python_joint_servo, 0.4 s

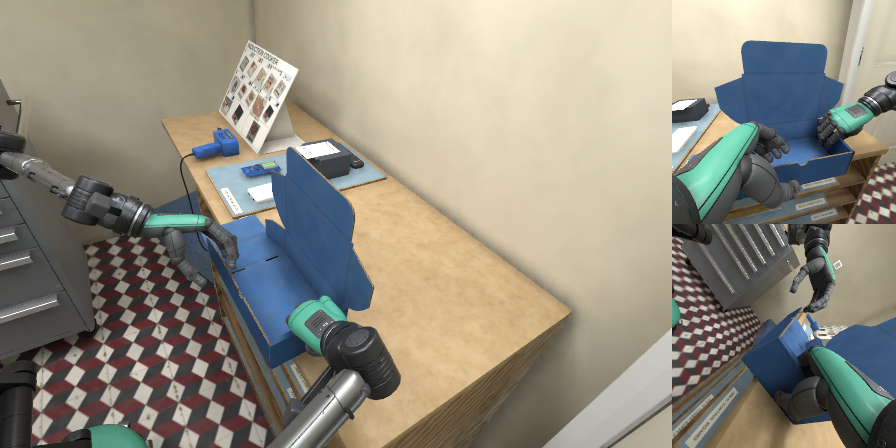R joints 50 27 -32 66 91 -79 -95, 578 -120 828, 23 29 -93, -23 94 23, 4, tips 14 39 123, 20 58 125, 4 57 124, -13 56 121, -28 56 109. L joints 43 53 -59 131 12 -52 96, 471 32 912, 24 -59 -77, -97 -11 -22, 41, tips 15 -19 124, 21 -75 125, 4 -75 125, -13 -76 122, -27 -78 109. Torso joints 240. Base. Camera 394 -428 1366, 45 65 -61, 85 -52 7
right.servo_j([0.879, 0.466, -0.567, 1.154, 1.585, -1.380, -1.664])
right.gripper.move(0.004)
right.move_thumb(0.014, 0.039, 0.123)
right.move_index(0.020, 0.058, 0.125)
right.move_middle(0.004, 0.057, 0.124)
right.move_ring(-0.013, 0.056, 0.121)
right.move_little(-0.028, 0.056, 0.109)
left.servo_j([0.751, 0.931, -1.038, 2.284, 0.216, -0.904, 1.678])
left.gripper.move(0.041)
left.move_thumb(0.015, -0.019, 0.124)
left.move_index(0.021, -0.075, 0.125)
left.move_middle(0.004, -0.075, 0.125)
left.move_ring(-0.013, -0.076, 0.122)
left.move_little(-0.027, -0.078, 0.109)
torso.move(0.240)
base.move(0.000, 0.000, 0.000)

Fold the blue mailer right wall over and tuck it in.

right.servo_j([0.878, 0.468, -0.565, 1.159, 1.587, -1.379, -1.662])
right.gripper.move(0.000)
right.move_thumb(0.016, 0.062, 0.113)
right.move_index(0.020, 0.042, 0.119)
right.move_middle(0.005, 0.053, 0.122)
right.move_ring(-0.012, 0.055, 0.120)
right.move_little(-0.027, 0.054, 0.109)
left.servo_j([0.855, 1.163, -0.999, 2.299, 0.678, -0.765, 1.508])
left.gripper.move(0.055)
left.move_thumb(0.015, -0.012, 0.124)
left.move_index(0.021, -0.082, 0.125)
left.move_middle(0.004, -0.082, 0.125)
left.move_ring(-0.013, -0.083, 0.122)
left.move_little(-0.028, -0.085, 0.109)
